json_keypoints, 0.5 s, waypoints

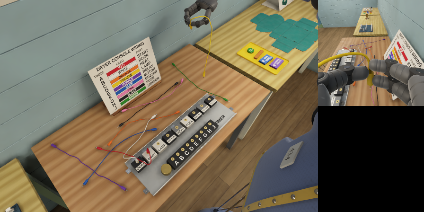R 656 -664 436, 25 86 -44, 94 -32 -9, 2, tips 0 -15 159, 15 5 160, -15 13 161. Base. Camera 307 243 1031, 31 -52 -80, -87 -49 -2
{"arm": {"points": [625.3, -767.4, 489.2, 645.4, -660.5, 437.4, 666.2, -667.6, 435.5], "thumb": [0.0, -15.1, 159.0], "index": [15.2, 5.3, 160.4], "middle": [-15.2, 13.4, 161.2]}, "base": [0.0, 0.0, 0.000]}

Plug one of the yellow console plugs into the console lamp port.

{"arm": {"points": [626.4, -767.5, 488.3, 646.9, -660.7, 436.5, 665.8, -667.1, 434.7], "thumb": [0.0, -8.5, 155.6], "index": [15.2, 0.8, 158.0], "middle": [-15.2, 6.5, 157.9]}}
